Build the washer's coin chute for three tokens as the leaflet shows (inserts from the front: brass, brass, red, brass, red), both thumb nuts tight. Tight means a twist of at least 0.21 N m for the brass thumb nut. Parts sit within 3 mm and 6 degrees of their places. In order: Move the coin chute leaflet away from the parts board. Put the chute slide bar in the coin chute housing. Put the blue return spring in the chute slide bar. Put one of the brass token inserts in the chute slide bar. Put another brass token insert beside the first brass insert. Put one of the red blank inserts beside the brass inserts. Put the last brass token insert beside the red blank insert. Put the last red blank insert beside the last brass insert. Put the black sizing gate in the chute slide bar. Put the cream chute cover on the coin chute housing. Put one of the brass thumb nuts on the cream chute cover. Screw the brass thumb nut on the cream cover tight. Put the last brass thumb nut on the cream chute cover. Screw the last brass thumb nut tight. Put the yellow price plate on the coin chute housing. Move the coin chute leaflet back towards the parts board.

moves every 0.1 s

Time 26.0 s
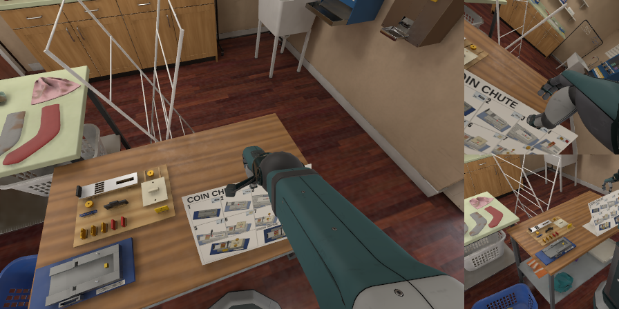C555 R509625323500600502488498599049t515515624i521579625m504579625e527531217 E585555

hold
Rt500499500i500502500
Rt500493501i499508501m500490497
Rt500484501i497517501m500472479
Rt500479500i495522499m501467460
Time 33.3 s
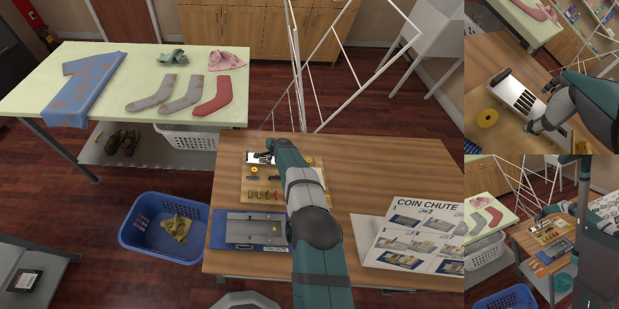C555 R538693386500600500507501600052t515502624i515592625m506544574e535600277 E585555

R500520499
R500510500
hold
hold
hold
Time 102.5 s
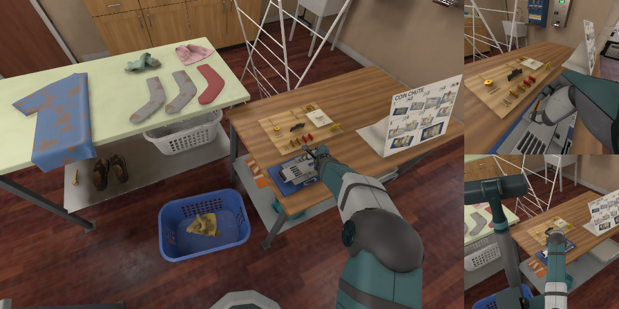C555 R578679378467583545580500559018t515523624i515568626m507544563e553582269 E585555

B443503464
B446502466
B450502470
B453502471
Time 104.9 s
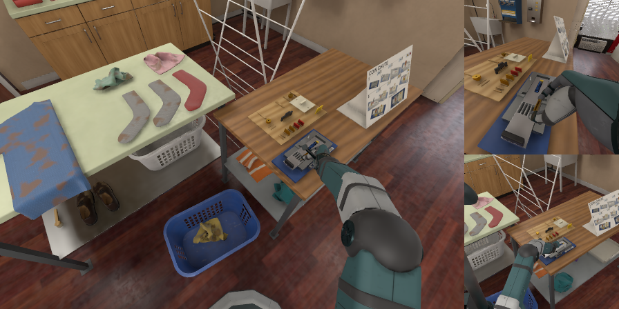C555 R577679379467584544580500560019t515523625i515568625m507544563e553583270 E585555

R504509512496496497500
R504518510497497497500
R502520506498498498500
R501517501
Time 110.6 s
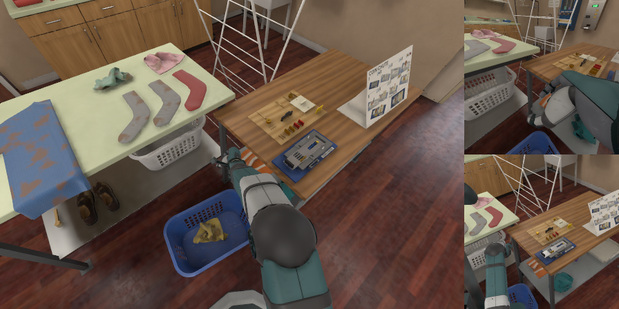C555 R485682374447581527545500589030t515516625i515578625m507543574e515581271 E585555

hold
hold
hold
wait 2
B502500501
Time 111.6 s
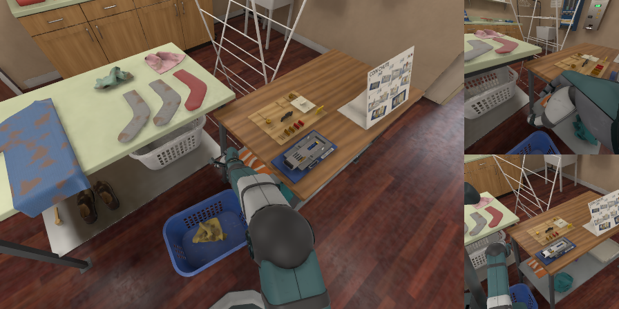C555 R484682374447580527545500589030t515516625i515578625m507543574e514581271 E585555

B522500511
B526500514
B530500516
B534501518
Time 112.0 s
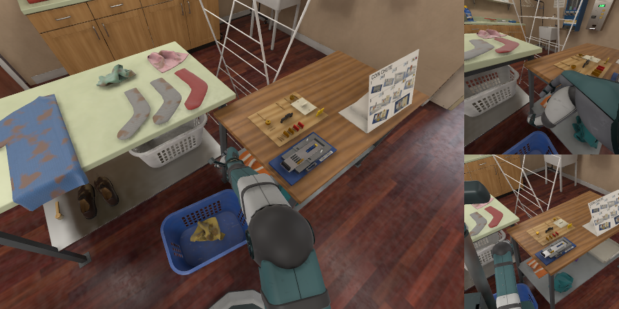C555 R484682374447580527545500589030t515516625i515578625m507543574e514581271 E585555

B538501519
B542501520
R500500500 B545501521
B548501524
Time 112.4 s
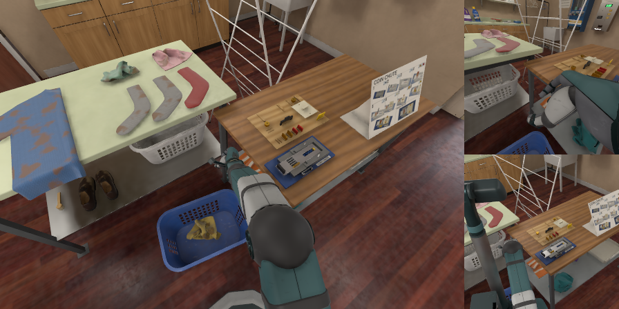C555 R484682374447580527545500589030t515516625i515578625m507543574e514581271 E585555

B551501526
R500500499 B555501528
B557502529
B560502531
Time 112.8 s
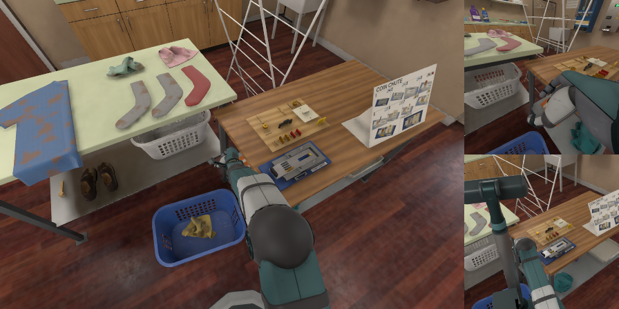C555 R484682374447580527545500589030t515516625i515578625m507543574e514581271 E585555

R499500500500500500500 B563502531
B566502532
B568502534
B570502535
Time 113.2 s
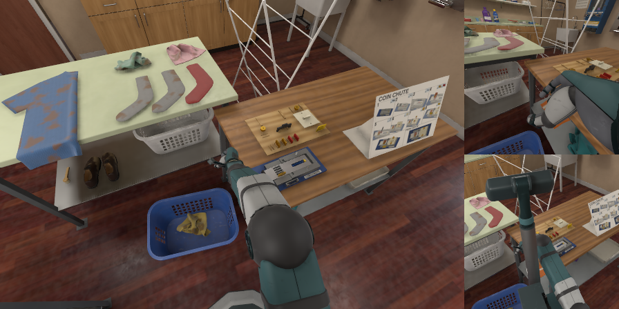C555 R484682374447580527545500589030t515516625i515578625m507543574e514581271 E585555

B571503536
B573503538
B575503538
B576503537
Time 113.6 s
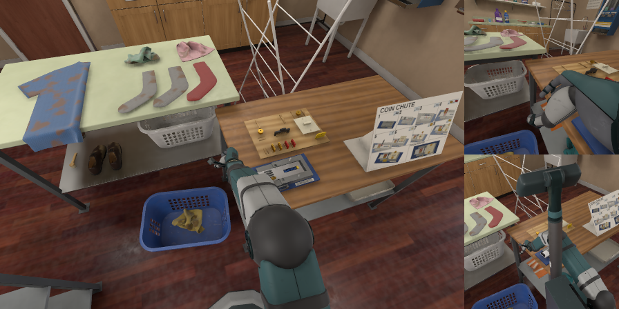C555 R484682374447580527545500589030t515516625i515578625m507543574e514581271 E585555

B577503538
B578503538
B579503539
B579503540
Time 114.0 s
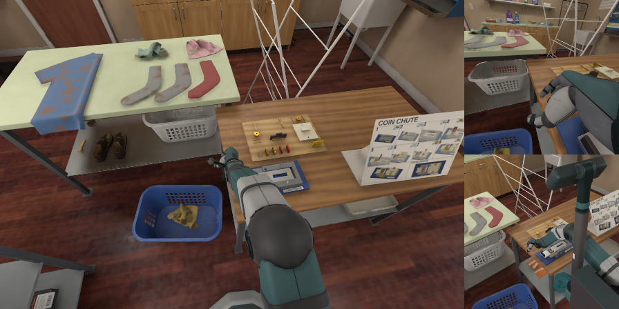C555 R484682374447580527545500589030t515516625i515578625m507543574e514581271 E585555

B579503540
B579503540
B579503539
B578503539
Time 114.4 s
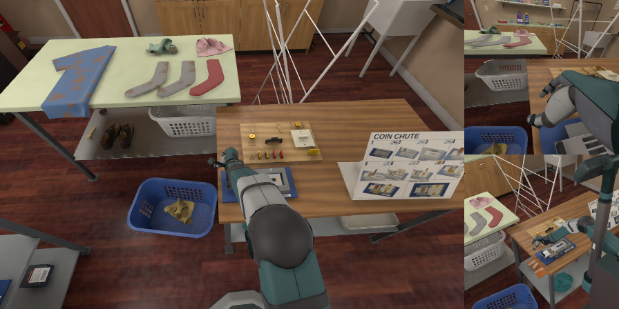C555 R484682374447580527545500589030t515516625i515578625m507543574e517581271 E585555

B578503539
B577503539
B576503538
B575503537
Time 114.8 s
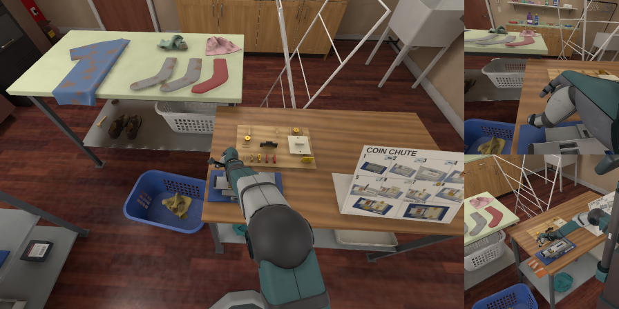C555 R484682374447580527545500589030t515516625i515578625m507543574e517581271 E585555

B573503536
B571503535
B569503534
B567502533
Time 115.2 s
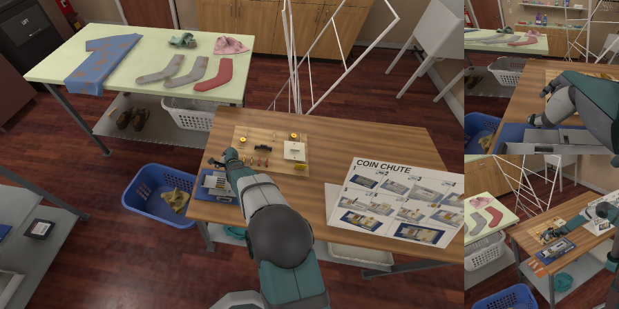C555 R484682374447580527545500589030t515516625i515578625m507543574e514581271 E585555

B565502532
B563502531
B560502530
B557502527
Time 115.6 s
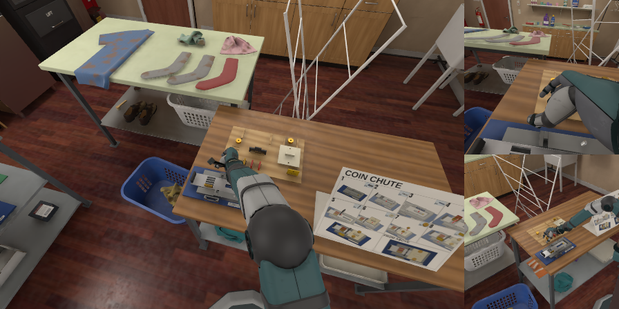C555 R484682374447580527545500589030t515516625i515578625m507543574e514581271 E585555

B554502526
B551501524
B547501522
B544501520
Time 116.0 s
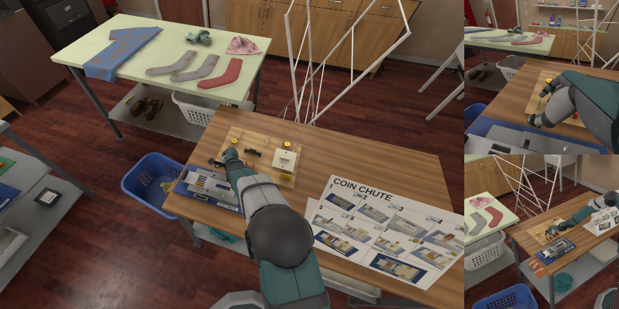C555 R484682374447580527545500589030t515516625i515578625m507543574e514581271 E585555

B541501519
R501500500 B537501517
B533501515
B529501513
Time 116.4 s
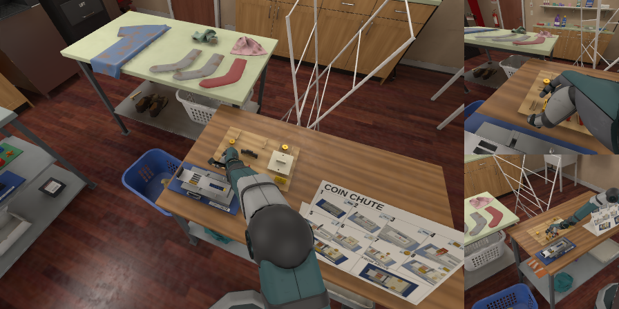C555 R484682374447580527545500589030t515516625i515578625m507543574e514581271 E585555

B525500510
B521500508
B517500507
B513500507
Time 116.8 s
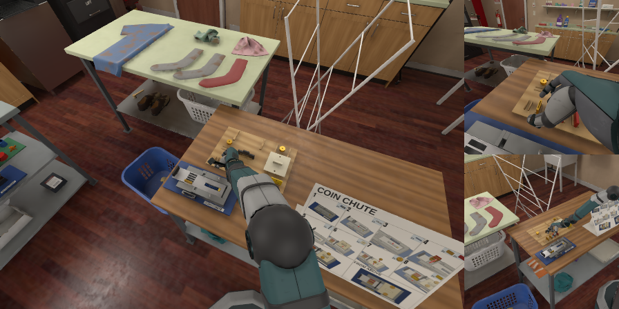C555 R484682374447580527545500589030t515516625i515578625m507543574e514581271 E585555

B509500506
hold
R500499500
hold
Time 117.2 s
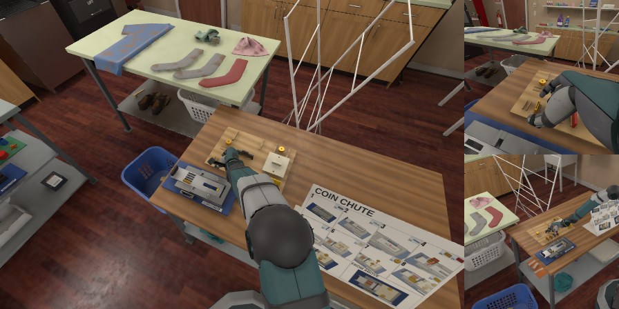C555 R484682374447580527545500589030t515516625i515578625m507543574e514581271 E585555

hold
hold
hold
R502508510499499498500 B500500500
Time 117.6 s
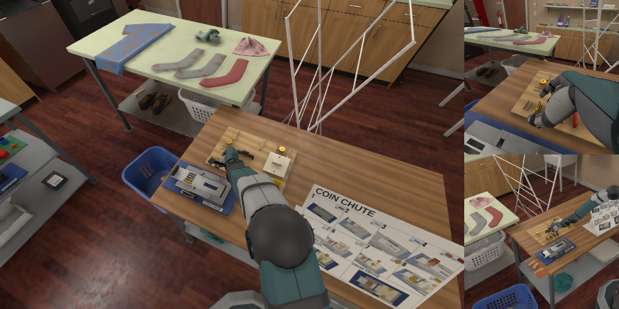C555 R484682374447580527545500589030t515516625i515578625m507543574e514581271 E585555

R504516519498498496500
R504524522498498496500
R504525518498498497500
R503522510499499498500
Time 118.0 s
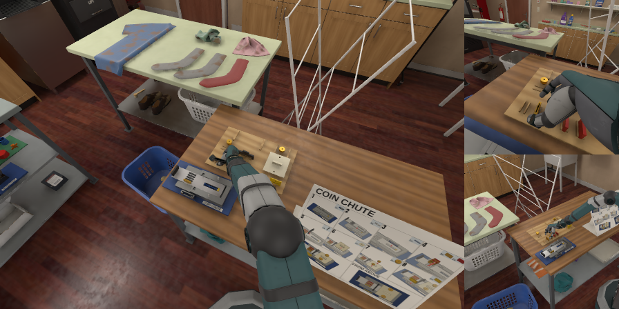C555 R485691382451584523543500590030t515516625i515578625m507543574e514593275 E585555

R502517504
R501510501
R501504500
hold
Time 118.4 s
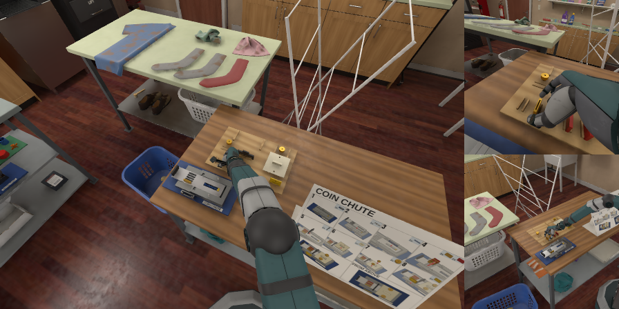C555 R486696383451584523542500591030t515516625i515578625m507543574e514598276 E585555

hold
Rt500505500i500495500
hold
Rt500505500i500495500
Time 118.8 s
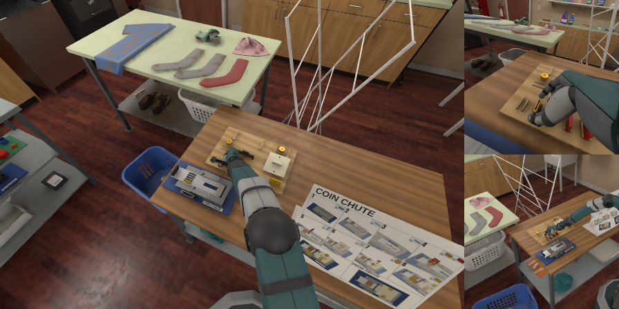C555 R486696383451584523543500590024t515520625i515574625m507543574e514598276 E585555

Rt500505500i500495500
Rt500505500i500495500
Rt500504500i500495500
Ri500497499
Rt500508498i501491498m500500499
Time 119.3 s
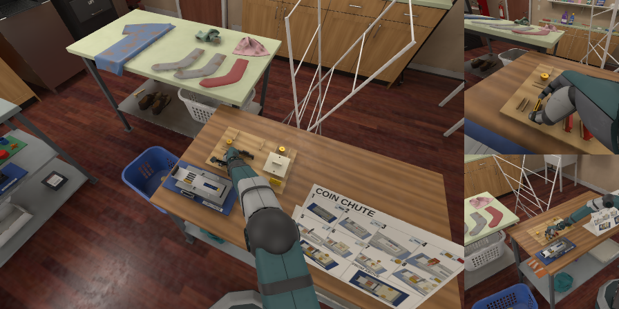C555 R486696383451584523543500590019t515523625i515570626m507543574e514598276 E585555

Rt501514496i502486496m500500497
Rt501516496i502485496
Rt501516496i502484496m500500497
Rm500500497
Rm500500497
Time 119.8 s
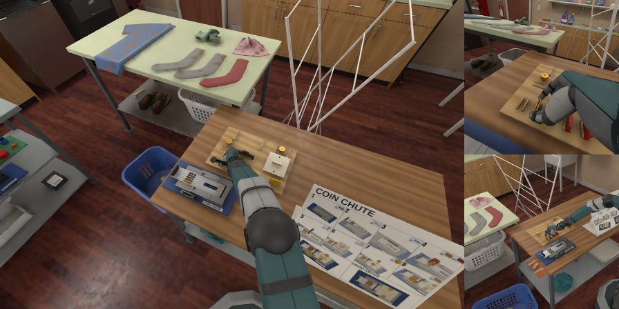C555 R486696383451584523543500590017t515524624i515569625m507543569e514598276 E585555

Rm500500497
hold
Rt502516496m500500497
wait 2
R500498499m500501498
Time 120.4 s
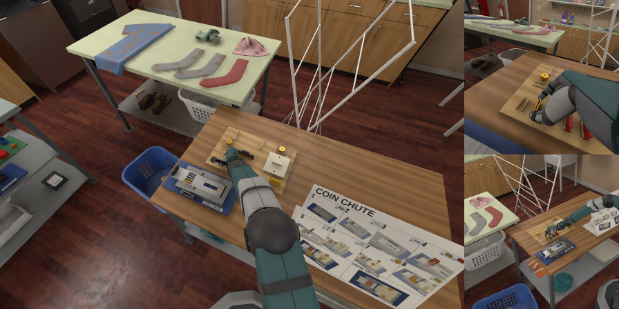C555 R486696383451584523543500590017t515524624i515569625m507543565e514598276 E585555

R500492499
R500484500
R500475500
R503469500
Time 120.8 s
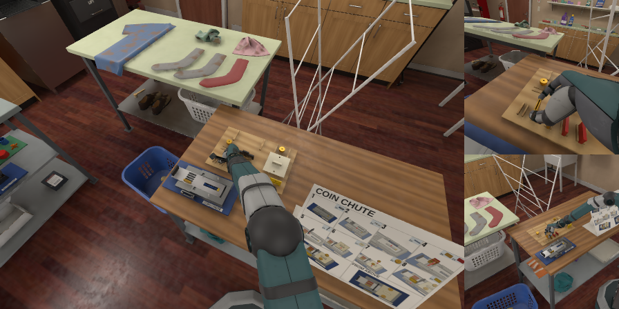C555 R486688383451584523543500590018t515524624i515569625m507544563e515593275 E585555

R514468501500502500500
R527472503500504500500
R539482505500506500500
R547494506500507500500
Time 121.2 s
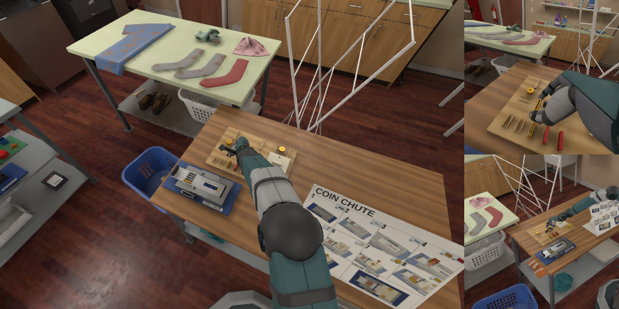C555 R499679385453584526548500588018t515524624i515569625m507544563e519585273 E585555

R550499507500508500500
R550500506499508500500
R550500506500507500500
R549500506500507500500
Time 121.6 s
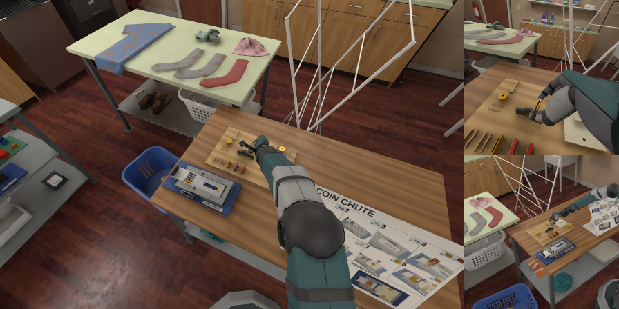C555 R519679387456584531558500582018t515524624i515569625m507544563e528585274 E585555

R542500505500506500500
R531499504500504500500
R517499502
R507500500500501500500
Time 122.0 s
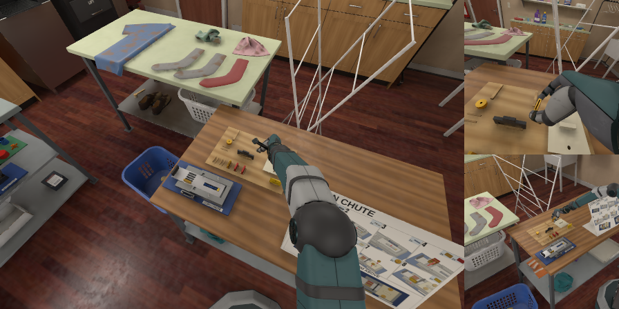C555 R530679389458584533562500579018t515524624i515569625m507544563e533586274 E585555

hold
hold
hold
B498500499
R500499500 B494500497
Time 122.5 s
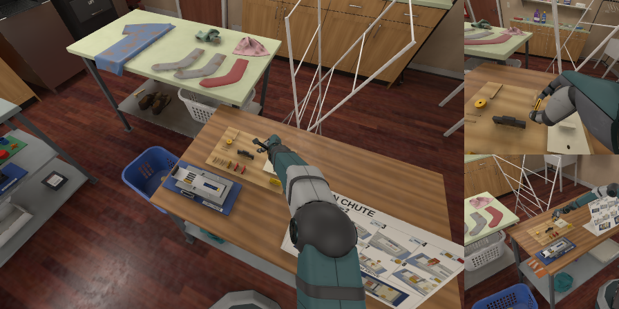C555 R530679389457584533562500578018t515524624i515569625m507544563e533586274 E585555

B490500495
B486500492
B482500490
B478500488
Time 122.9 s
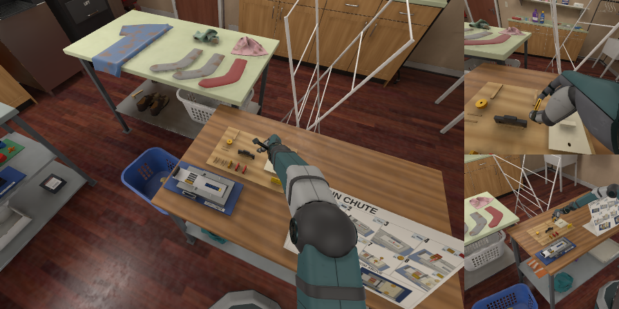C555 R530679389457584533562500578018t515524624i515569625m507544563e533586274 E585555

B474500487
B470500484
Rt500515496m500501499 B466501482
B462501479
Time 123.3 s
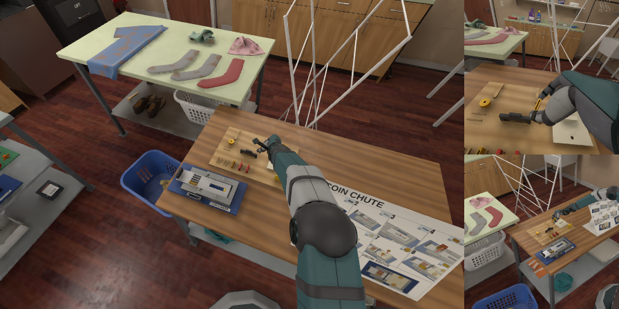C555 R530679389457584533562500578018t515524624i515569625m507544563e533586274 E585555

R501500499 B458501479
B454501478
B451501475
B448501472
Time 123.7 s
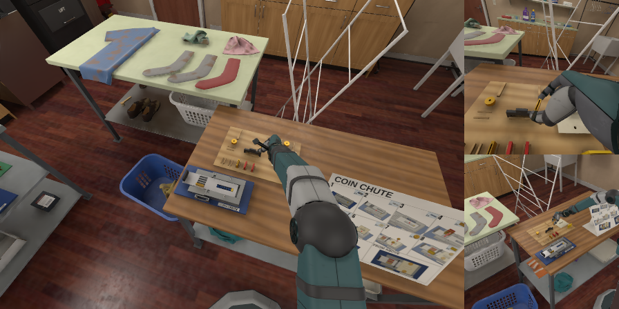C555 R530679389457584533562500578018t514524624i515569625m507545562e533586274 E585555

B446501471
B442502469
B439502467
R500499500 B437502467
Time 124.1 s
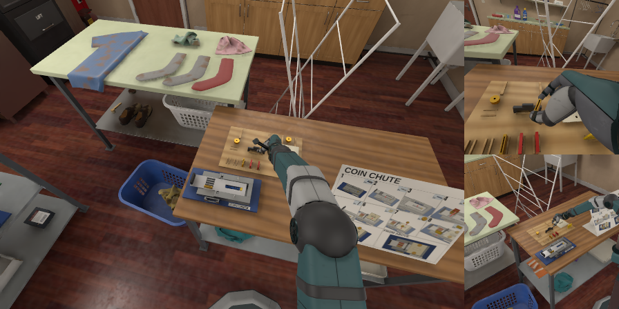C555 R530679389457584533562500578018t514524624i515569625m507545562e533586274 E585555

B435502466
R501500500 B432502464
B429503463
B427503462
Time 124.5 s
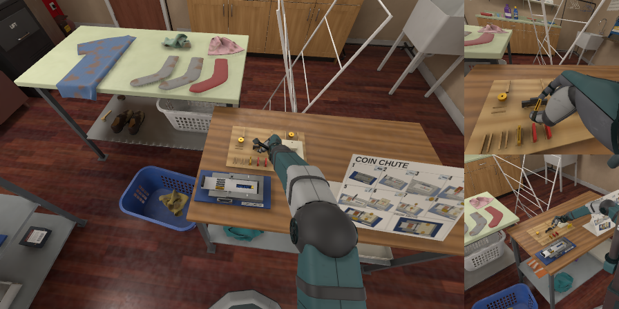C555 R530679389457584533562500578018t514524624i515569625m507545562e533586274 E585555

B427503462
Rt502515497 B425503462
B424503460
B423503460
